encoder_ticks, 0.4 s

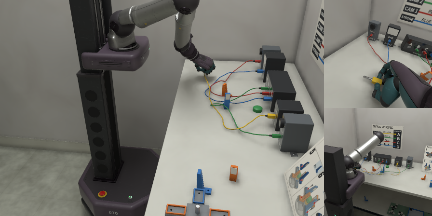R joints 25 68 48 130 21 -48 -27, 429 198 27, 1 39 -92, 100 -1 0, 3, tips 17 33 107, 19 58 109, 7 44 68, -10 40 61, -21 40 55. Torso joints 715. Base. Camera 478 -1340 718, -16 85 -51, 99 17 -3
2329,2817,2592,3524,2282,1497,1740,3,17,33,107,19,58,109,7,44,68,-10,40,61,-21,40,55,715,0,0,2048

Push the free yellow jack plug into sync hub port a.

2213,2696,2734,3585,2579,1299,1831,0,20,51,97,22,41,97,7,44,65,-10,41,57,-21,41,53,716,0,0,2048
